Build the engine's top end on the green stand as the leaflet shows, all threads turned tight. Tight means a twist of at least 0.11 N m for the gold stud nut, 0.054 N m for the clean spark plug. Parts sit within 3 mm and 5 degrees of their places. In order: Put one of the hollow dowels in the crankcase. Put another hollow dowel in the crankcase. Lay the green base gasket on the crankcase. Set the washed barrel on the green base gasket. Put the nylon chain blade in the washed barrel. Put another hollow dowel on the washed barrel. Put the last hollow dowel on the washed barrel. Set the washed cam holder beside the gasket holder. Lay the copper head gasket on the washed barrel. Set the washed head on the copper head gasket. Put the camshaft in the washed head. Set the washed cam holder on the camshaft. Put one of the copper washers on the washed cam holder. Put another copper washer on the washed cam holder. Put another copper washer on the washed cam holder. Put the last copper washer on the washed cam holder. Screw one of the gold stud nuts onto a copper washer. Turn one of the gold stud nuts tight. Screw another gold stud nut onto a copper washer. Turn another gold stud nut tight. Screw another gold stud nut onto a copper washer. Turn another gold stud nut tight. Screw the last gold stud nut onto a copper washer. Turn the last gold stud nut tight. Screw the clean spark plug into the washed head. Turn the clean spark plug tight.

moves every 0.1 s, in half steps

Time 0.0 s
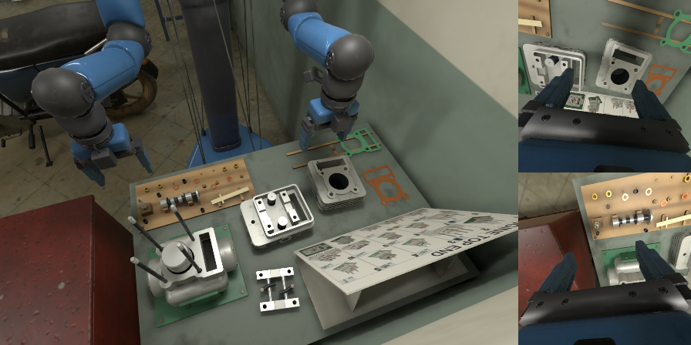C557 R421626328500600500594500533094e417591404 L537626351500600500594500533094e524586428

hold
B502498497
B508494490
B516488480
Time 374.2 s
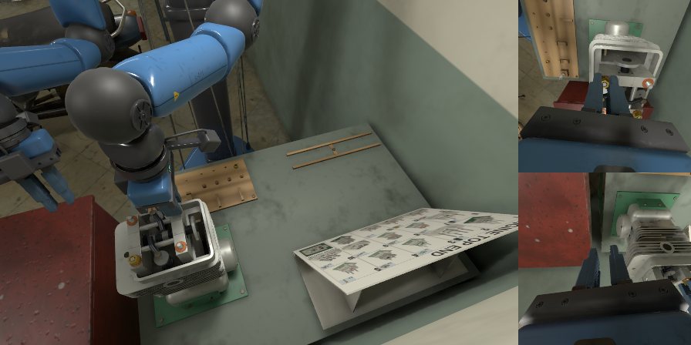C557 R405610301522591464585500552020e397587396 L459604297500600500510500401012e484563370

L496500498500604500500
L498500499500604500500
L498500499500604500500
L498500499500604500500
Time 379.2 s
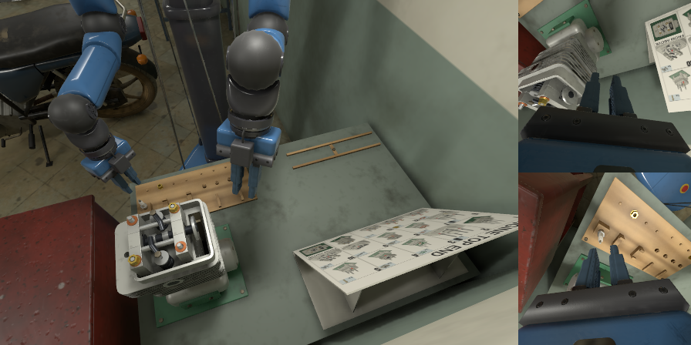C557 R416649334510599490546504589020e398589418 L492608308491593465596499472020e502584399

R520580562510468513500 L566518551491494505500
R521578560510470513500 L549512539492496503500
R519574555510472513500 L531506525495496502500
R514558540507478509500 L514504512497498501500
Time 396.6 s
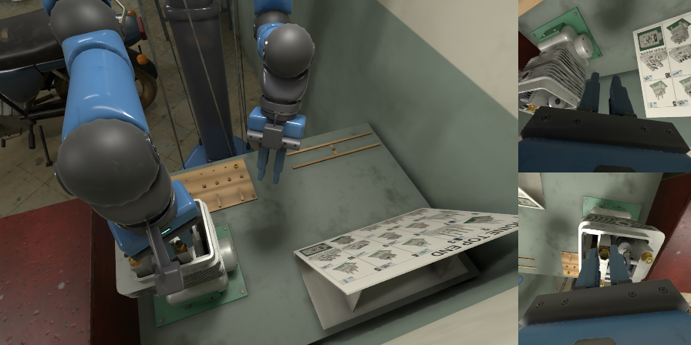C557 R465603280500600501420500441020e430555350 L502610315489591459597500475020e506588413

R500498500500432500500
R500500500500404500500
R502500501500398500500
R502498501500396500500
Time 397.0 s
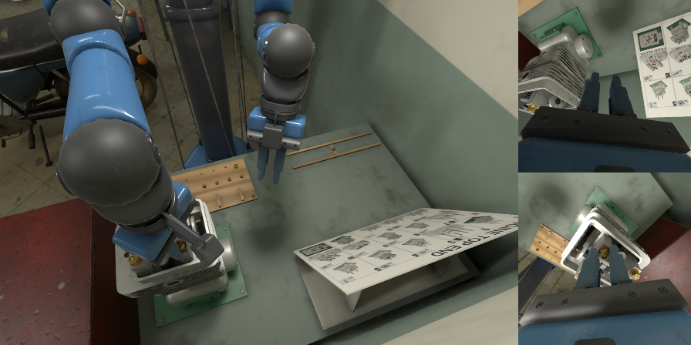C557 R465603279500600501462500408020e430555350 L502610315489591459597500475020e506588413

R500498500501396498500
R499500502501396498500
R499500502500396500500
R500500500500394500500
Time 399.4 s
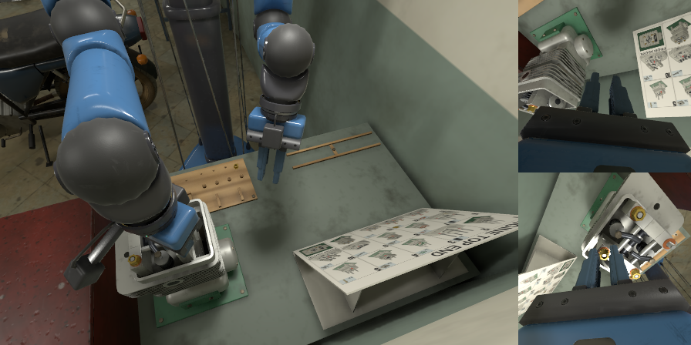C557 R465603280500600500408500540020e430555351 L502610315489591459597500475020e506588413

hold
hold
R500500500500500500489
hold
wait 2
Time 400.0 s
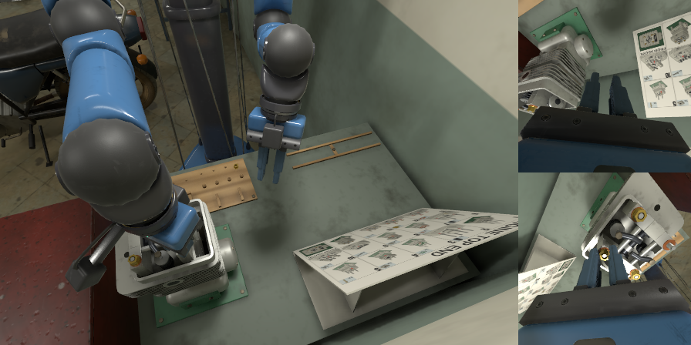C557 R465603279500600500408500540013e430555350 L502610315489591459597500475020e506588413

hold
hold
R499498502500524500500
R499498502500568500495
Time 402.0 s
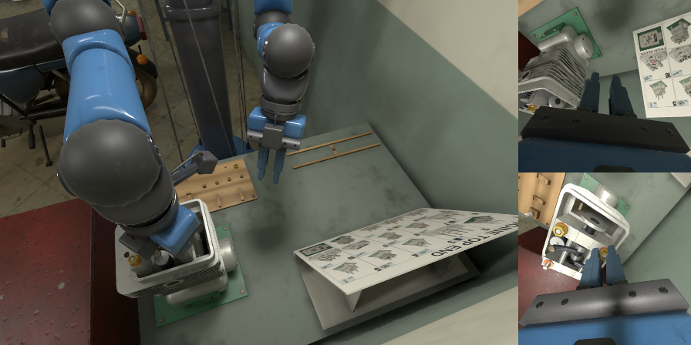C557 R465604280500600501581501442013e430555350 L502610315489591459597500475020e506588413

R500498500498606499500
R500498500500606500500
R500498500499604502500
R500498500499604502500
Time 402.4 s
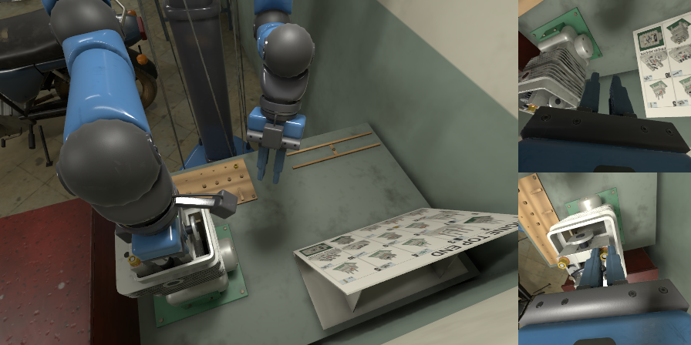C557 R465604280500600500514500401013e430555350 L502610315489591459597500475020e506588413

R500498500500606500500
R500498500500606500500
R499498502500604500500
R499500502499604502500
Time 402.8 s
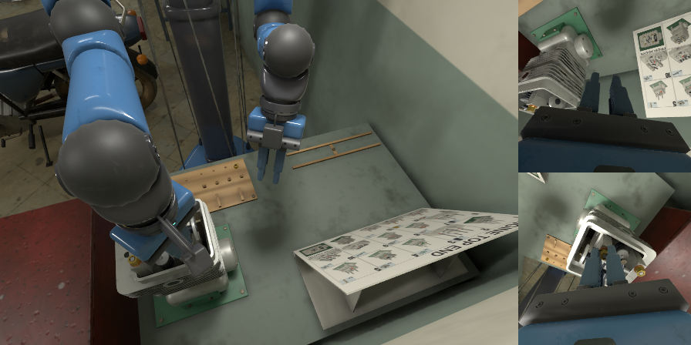C557 R465604279500600501438501421013e430555350 L502610315489591459597500475020e506588413

R499498502499582502500
R499498502500538500500
hold
hold
R500498500500500500500
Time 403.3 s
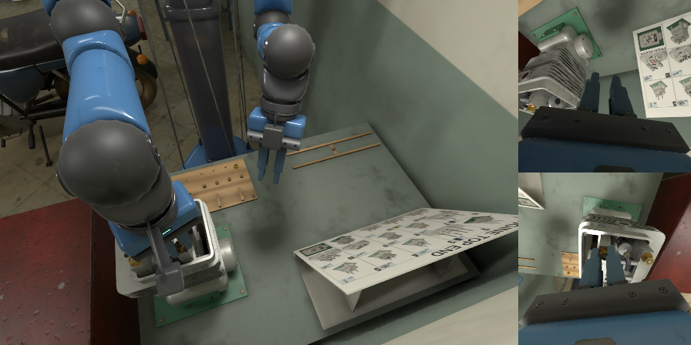C557 R465604279500600501420500440013e430555350 L502610315489591459597500475020e506588413

hold
R500498500500500500510
R499498502500500500507
hold
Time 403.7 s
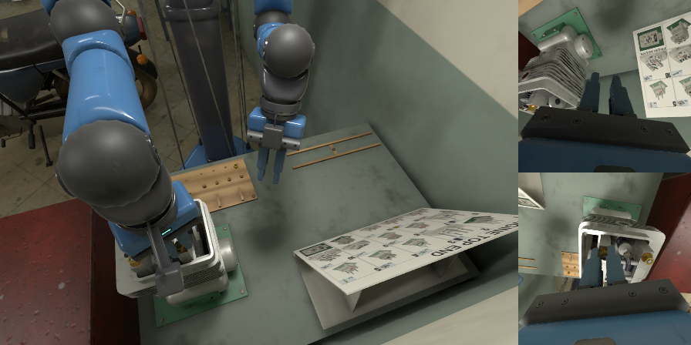C557 R465604279500600501420501441013e430555350 L502610315489591459597500475020e506588413

hold
hold
hold
R500500500500476500500
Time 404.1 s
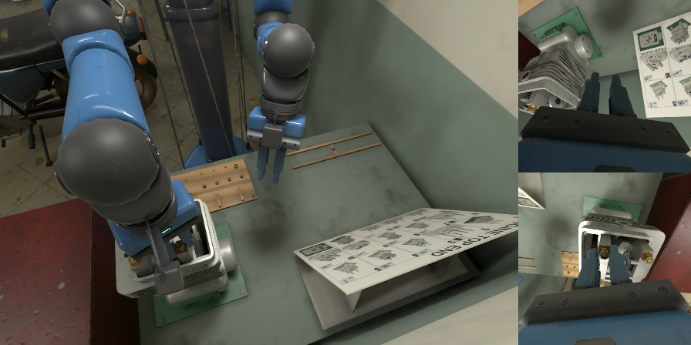C557 R465603280500600501420500441020e430555350 L501610315489591459597500475020e506588413

R500500500500434500500
R500500500500404500500
R500500500500396500500
R500500500500396500500
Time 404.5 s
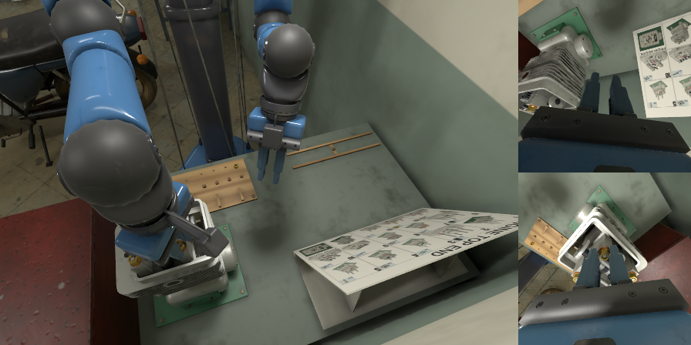C557 R465604280500600500471500404020e430555350 L502610315489591459597500475020e506588413

R500498500501396498500
R500498500501394498500
R500500500500396500500
R500500500500396500500
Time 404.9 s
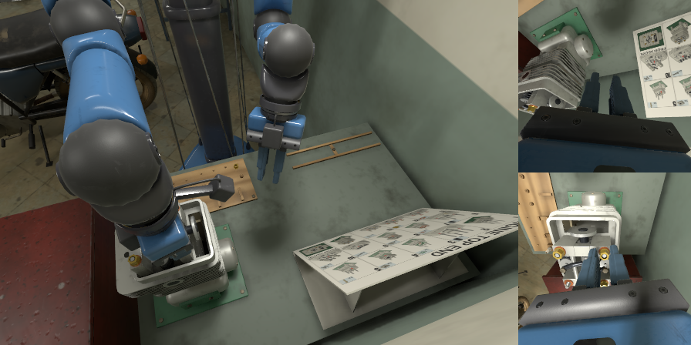C557 R465604279500600500557500418020e430555350 L502610315489591459597500475020e506588413

R499500502500394500500
R499498502500394500500
R501500503500396500500
R500500500501396498500
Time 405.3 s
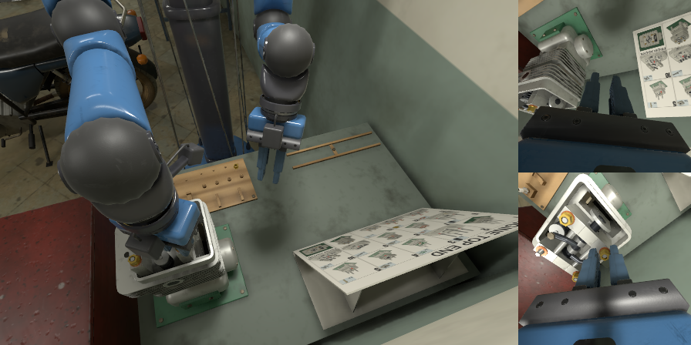C557 R465604280500600500597500474020e430555351 L502610315489591459597500475020e506588413

R500500500501394498500
R500498500500396500500
R500500500500396500500
R500500500500394500500
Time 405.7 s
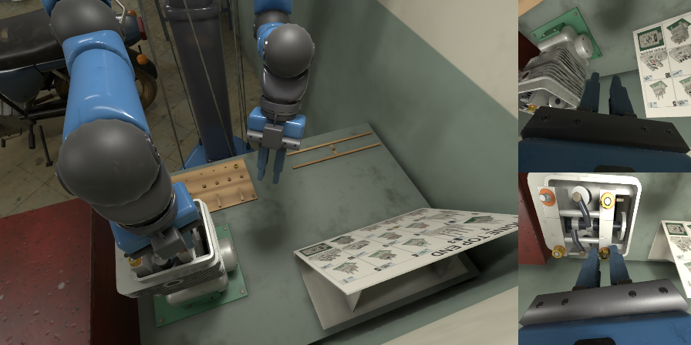C557 R465604279500600500580500561020e430555351 L502610315489591459597500475020e506588413

R499498502500394500500
R499498502500396500500
R500500500500396500500
R500500500500396500500
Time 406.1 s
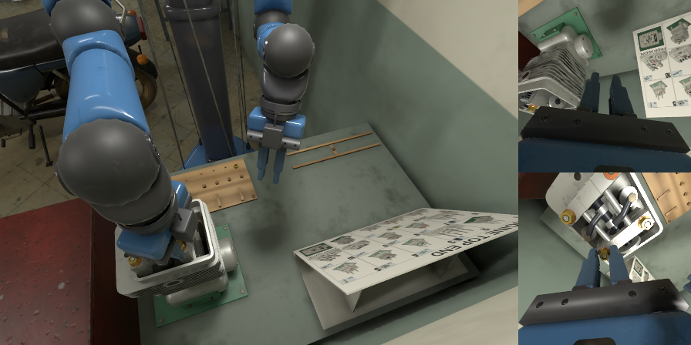C557 R465604280500600500511500599020e430555351 L502610315489591459597500475020e506588413

R500498500500396500500
R500498500500396500500
R500500500500396500500
R500500500500396500500
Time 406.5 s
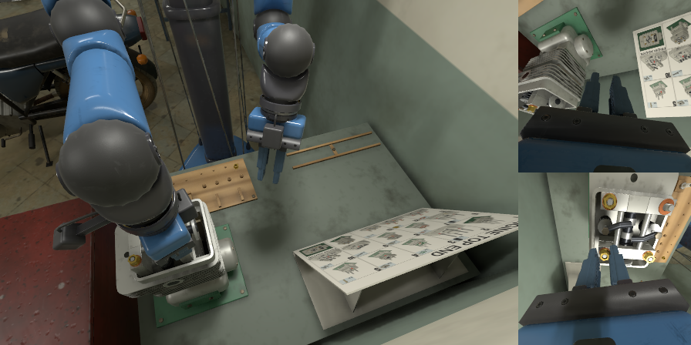C557 R465604279500600500445500583020e430555350 L502610315489591459597500475020e506588413

R500498500500394500500
R499498502500418500500
R499500502500462500500
hold
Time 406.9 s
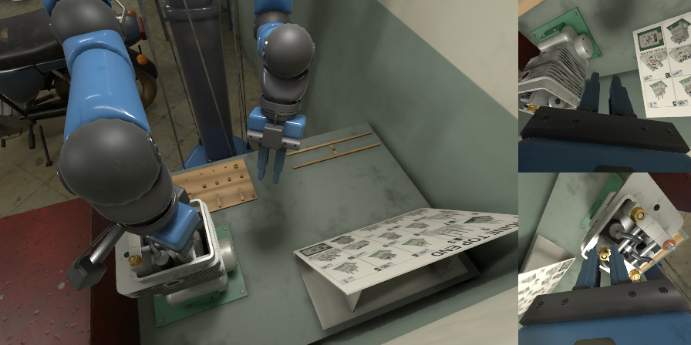C557 R465604280500600500408499540020e430555351 L502610315489591459597500475020e506588413

hold
hold
R500498500500500500489
hold
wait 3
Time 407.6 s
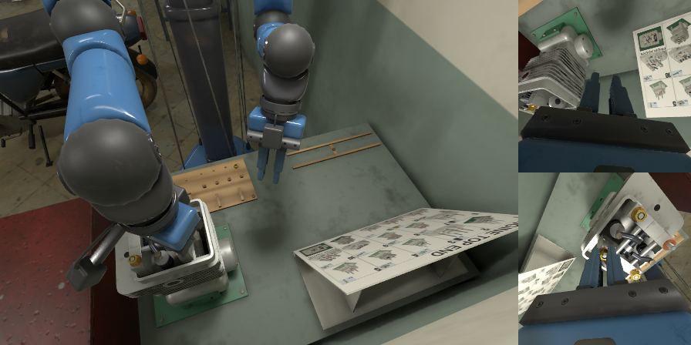C557 R465603279500600500408500540013e430555351 L502610315489591459597500475020e506588413

hold
R500500500500524500500
R500500500500568500495
R500500500500596500500
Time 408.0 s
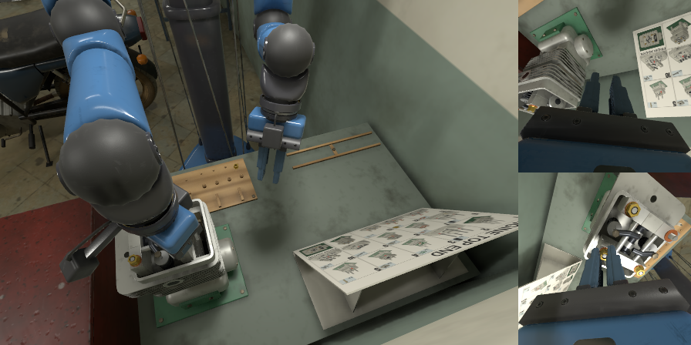C557 R465603279500600500421500561013e430555350 L502610315489591459597500475020e506588413

R500500500500604500500
R500500500500604500500
R500500500500604500500
R500500500499604502500
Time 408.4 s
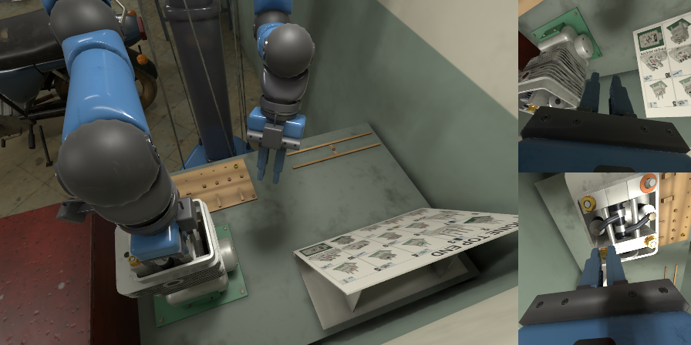C557 R465604279500600501488499599013e430555350 L502610315489591459597500475020e506588413

R500500500499606502500
R500500500500606500500
R500500500500604500500
R500500500500604500500
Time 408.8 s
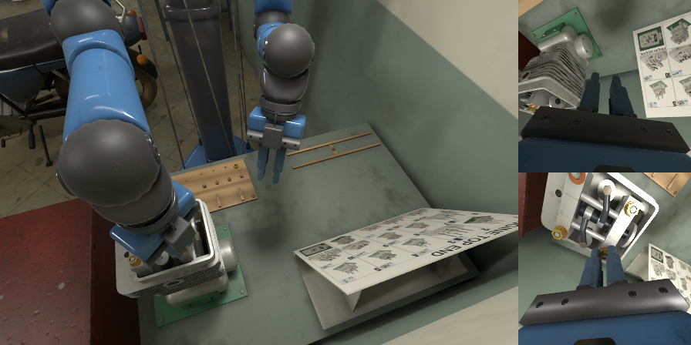C557 R465604280500600500555500583013e430555350 L502610315489591459597500475020e506588413

R500500500500606500500
R500500500499606502500
R500500500499604502500
R500500500500604500500
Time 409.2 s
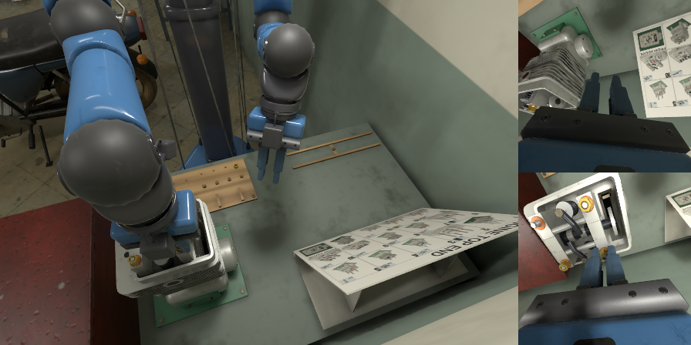C557 R465604280500600500598500518013e430555350 L502610315489591459597500475020e506588413

R500500500500604500500
R500500500500606500500
R500500500499606502500
R500500500499604502500
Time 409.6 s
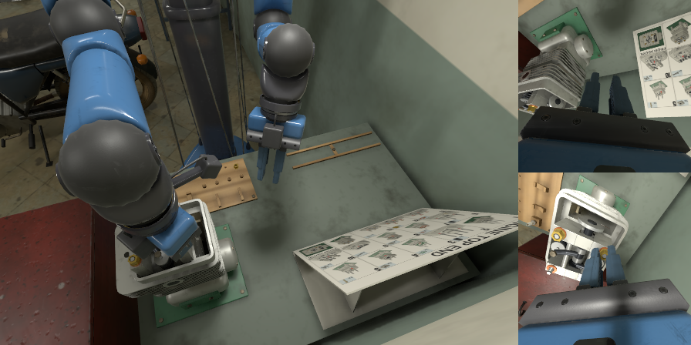C557 R465604280500600501575500433013e430555350 L502610315489591459597500475020e506588413

R500500500500604500500
R500500500498604499500
R500500500497606501500
R500500500500606500500
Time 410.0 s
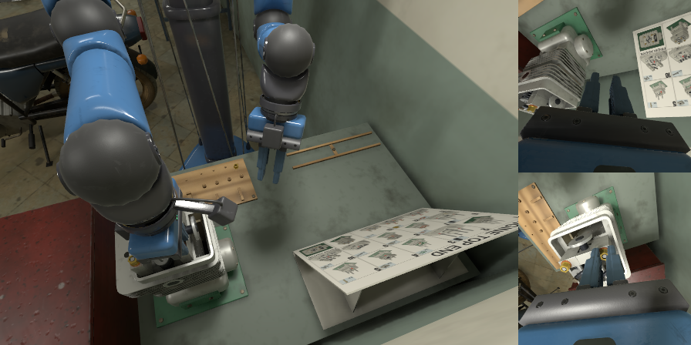C557 R465604279500600500503500400013e430555351 L502610315489591459597500475020e506588413

R500500500500604500500
R500500500500604500500
R500500500500604500500
R500500500499582502500
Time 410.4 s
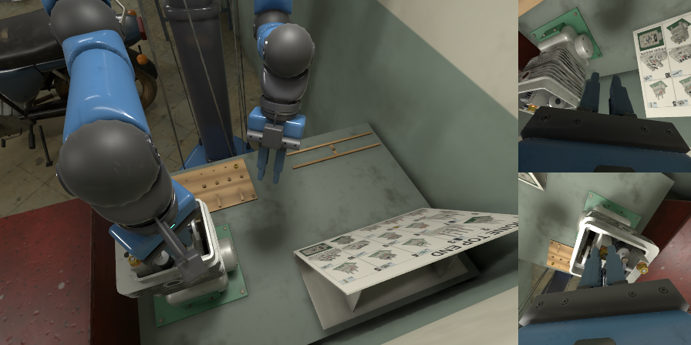C557 R465604279500600500431500428013e430555350 L502610315489591459597500475020e506588413

R500500500499540502500
hold
R500500500500500500500
hold
R500500500500500500510
R500500500500500500507
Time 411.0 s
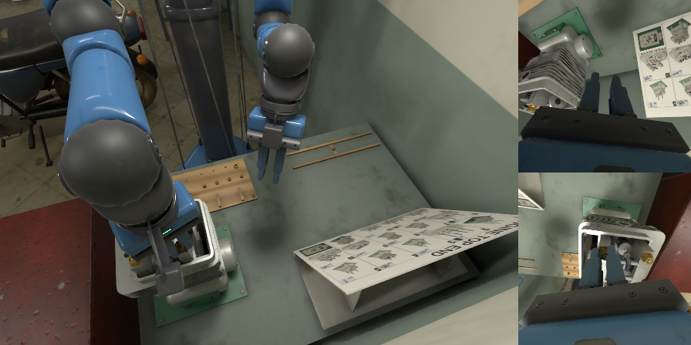C557 R465604279500600500419500441013e430555350 L502610315489591459597500475020e506588413

hold
hold
R499500502500476500500
R499500502500432500500
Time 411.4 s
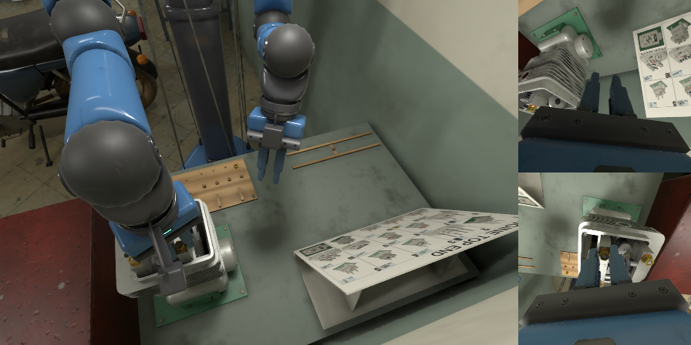C557 R465604279500600500424500435020e430555351 L502610315489591459597500475020e506588413

R500498500500404500500
R500498500501396498500
R500500500501396498500
R499500502500396500500
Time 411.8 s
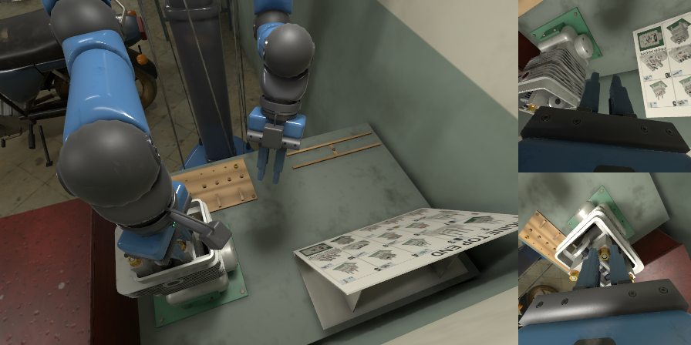C557 R465604279500600500480500402020e430555350 L502610315489591459597500475020e506588413

R499498502500394500500
R500498500500396500500
R500500500500396500500
R500500500500394500500
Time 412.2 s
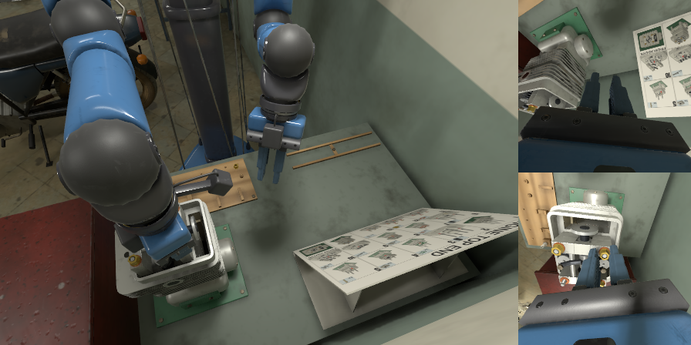C557 R465604279500600500565500424020e430555351 L502610315489591459597500475020e506588413

R500500500500396500500
R500498500500396500500
R499498502502396501500
R499500502502394501500
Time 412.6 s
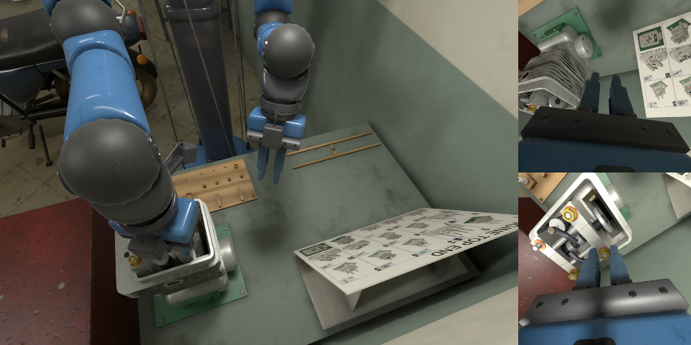C557 R465604280500600500600500494020e430555351 L502610315489591459597500475020e506588413

R500500500500394500500
R500498500501396498500
R500498500501396498500
R500500500500396500500
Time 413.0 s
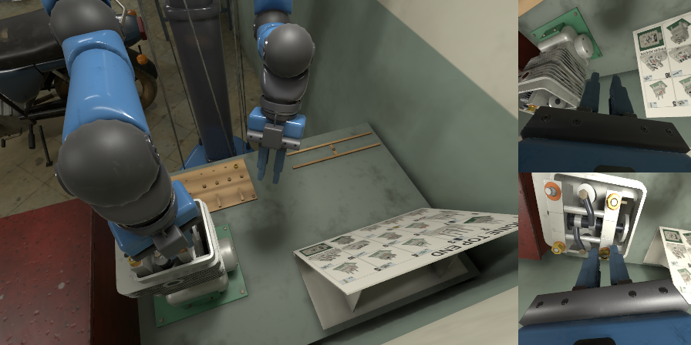C557 R465604279500600500574499568020e430555350 L502610315489591459597500475020e506588413

R500500500500394500500
R501498503500394500500
R499498502500396500500
R500500500500396500500
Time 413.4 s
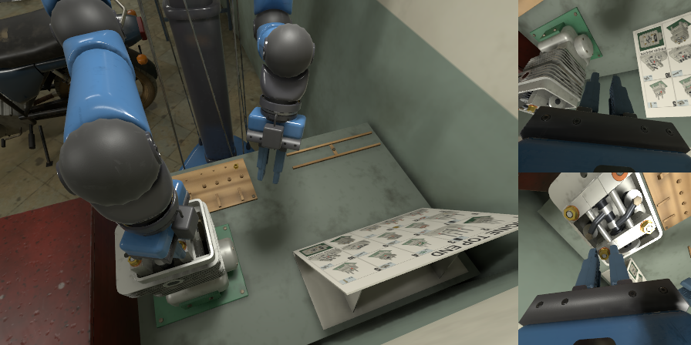C557 R465604280500600500502500600020e430555351 L502610315489591459597500475020e506588413

R500500500500396500500
R500498500500396500500
R500498500500394500500
R500498500501394498500
